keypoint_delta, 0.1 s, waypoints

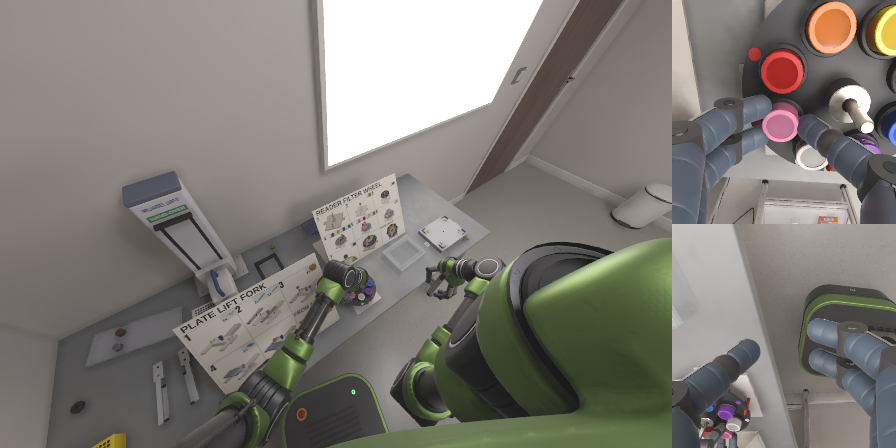R 347 752 342, -15 99 2, 48 9 -87, 32, tips 0 -25 146, 12 24 146, -12 24 146. L 63 821 342, -3 100 -1, 86 3 51, 17, tips 0 17 145, 12 -17 147, -12 -17 147. Base. Camera 1678, 0 77 64, 100 0 0

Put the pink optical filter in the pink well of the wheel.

R499500500504500496499499504t500499499i500499500m500500500 L500499499507501508493501497t500504500i500495499m500495499 B500500500
